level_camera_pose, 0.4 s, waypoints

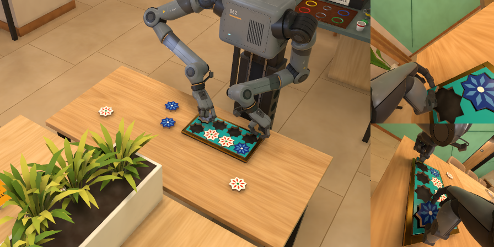R 129 1322 1502, -1 100 0, 44 1 -90, 32, tips 17 13 112, 27 80 113, 6 45 64, -14 43 58. L 364 1328 1382, -1 100 -1, -93 0 38, 0, tips 16 -35 108, 25 -55 109, 6 -45 63, -14 -43 57. Base. Camera 1364, 2 67 74, 100 -3 0
R532830626499600500544501410032t500500500i500500500m500500500r500500500 L591832596499600499407500538000t500500500i500500500m500500500r500500500 B500500500

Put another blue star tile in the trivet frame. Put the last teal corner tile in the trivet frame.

R532831626504600502544500410018t501509499i499490498m500500501 L590833595498600501407498538000t502491496i499509495
